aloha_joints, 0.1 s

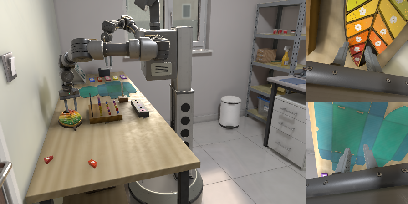R joints 141 63 -131 135 -80 19 -149, 365 -409 214, 0 0 -100, 83 56 0, 29. L joints 93 5 -113 72 -69 10 87, 583 85 37, 0 0 -100, 95 31 0, 39. Torso joints 702. Base. Camera 261 1428 515, -12 -94 -33, -99 14 -3
[1.631, 0.086, -1.976, 1.263, -1.208, 0.175, 1.513, 0.35, 2.465, 1.106, -2.288, 2.349, -1.393, 0.331, -2.595, 0.27, 0.702, 0.000, 0.000, 0.000]

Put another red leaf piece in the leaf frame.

[1.631, 0.086, -1.976, 1.263, -1.208, 0.175, 1.513, 0.41, 2.465, 1.106, -2.288, 2.349, -1.393, 0.332, -2.595, 0.27, 0.702, 0.000, 0.000, 0.000]
